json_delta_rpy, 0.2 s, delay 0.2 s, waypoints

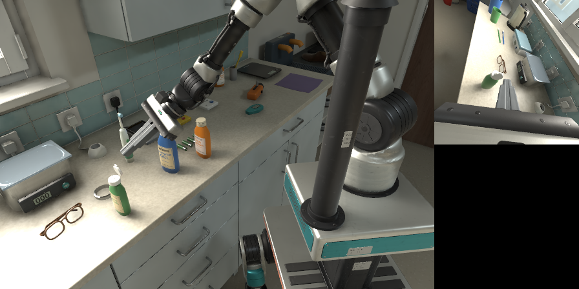R 202 592 186, -18 78 -60, 78 49 40, 0. Camera -518 377 678, 82 -5 -56, -8 -100 -4

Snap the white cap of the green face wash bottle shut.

{"arm": {"position": {"x": -0.2, "y": -0.1, "z": 0.2}, "rotation": {"roll": 0.1, "pitch": 0.0, "yaw": -0.2}}}
